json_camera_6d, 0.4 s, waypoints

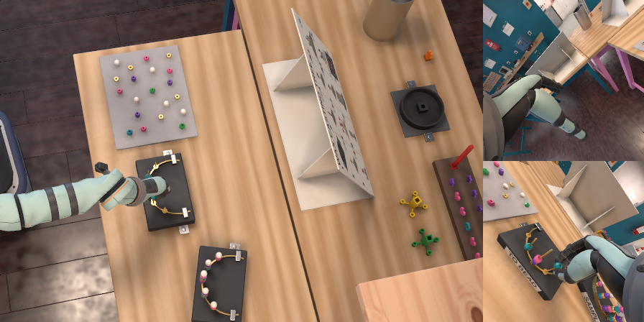R -206 81 1883, -9 37 92, 91 -35 23, 8, tips 12 28 104, 20 49 105, 5 47 105. L -456 -671 1918, -10 38 92, -93 28 -21, 81, tips 13 10 103, 18 -89 104, 3 -90 105. Base. Camera 1874, 9 -38 -92
{"right": {"position": [-0.206, 0.081, 1.883], "rotation": [-0.408, -0.860, 0.307, 0.908, -0.348, 0.233], "gripper": 0.008, "thumb": [0.012, 0.028, 0.104], "index": [0.020, 0.049, 0.105], "middle": [0.005, 0.047, 0.105]}, "left": {"position": [-0.456, -0.671, 1.918], "rotation": [0.343, 0.882, -0.323, -0.934, 0.285, -0.215], "gripper": 0.081, "thumb": [0.013, 0.010, 0.103], "index": [0.018, -0.089, 0.104], "middle": [0.003, -0.090, 0.105]}, "base": [0.000, 0.000, 0.000]}

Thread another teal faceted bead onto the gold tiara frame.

{"right": {"position": [-0.208, 0.092, 1.908], "rotation": [-0.408, -0.860, 0.307, 0.908, -0.348, 0.233], "gripper": 0.000, "thumb": [0.012, 0.034, 0.102], "index": [0.019, 0.046, 0.104], "middle": [0.005, 0.043, 0.103]}, "left": {"position": [-0.456, -0.671, 1.918], "rotation": [0.343, 0.881, -0.324, -0.934, 0.285, -0.215], "gripper": 0.081, "thumb": [0.013, 0.010, 0.103], "index": [0.018, -0.089, 0.104], "middle": [0.003, -0.090, 0.105]}, "base": [0.000, 0.000, 0.000]}
